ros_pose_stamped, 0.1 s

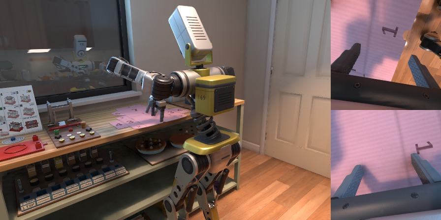R 538 -9 18, 1 52 -86, 100 -1 0, 89. L 363 52 40, 17 0 -99, -99 1 -17, 89. Base. Camera -765 779 453, 79 -55 -27, -58 -81 -4
right_pose: {position: {x: 0.5381, y: -0.0087, z: 0.0180}, orientation: {x: -0.685, y: -0.677, z: -0.191, w: 0.188}}
right_gripper: {position: 0.0894}
left_pose: {position: {x: 0.3627, y: 0.0518, z: 0.0396}, orientation: {x: -0.703, y: 0.707, z: -0.059, w: 0.060}}
left_gripper: {position: 0.0895}
base: {forward: 0.0000, left: 0.0000, turn_left: 0.000}

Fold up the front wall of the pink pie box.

right_pose: {position: {x: 0.5361, y: -0.0084, z: -0.0009}, orientation: {x: -0.683, y: -0.683, z: -0.182, w: 0.182}}
right_gripper: {position: 0.0900}
left_pose: {position: {x: 0.3680, y: 0.0517, z: 0.0205}, orientation: {x: -0.698, y: 0.708, z: -0.073, w: 0.074}}
base: {forward: 0.0002, left: 0.0000, turn_left: 0.000}
